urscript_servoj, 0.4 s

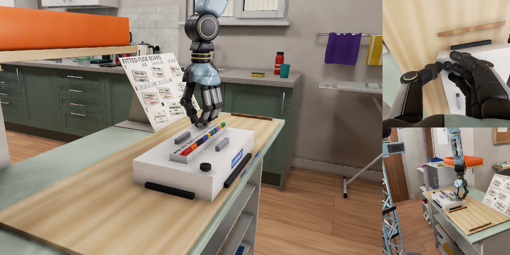R joints 65 78 25 100 -82 25 -117, 489 -403 95, 0 0 -100, -76 65 0, 21, tips 0 -20 176, 30 16 178, 0 24 178, -30 16 178. Torso joints 961. Camera 584 564 352, -7 -96 -29, -100 7 2
servoj([1.1264, 1.3589, 0.4382, 1.7419, -1.4263, 0.4304, -2.0453])
rq_move(220)
set_thumb([0.000, -0.020, 0.176])
set_index([0.030, 0.016, 0.178])
set_middle([0.000, 0.024, 0.178])
set_ring([-0.030, 0.016, 0.178])
set_torso([0.961])

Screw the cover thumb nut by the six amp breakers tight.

servoj([1.0065, 1.3116, 0.2898, 1.7481, -1.2589, 0.2899, -1.3921])
rq_move(252)
set_thumb([0.000, 0.007, 0.163])
set_index([0.030, 0.004, 0.172])
set_middle([0.000, 0.003, 0.171])
set_ring([-0.030, 0.003, 0.172])
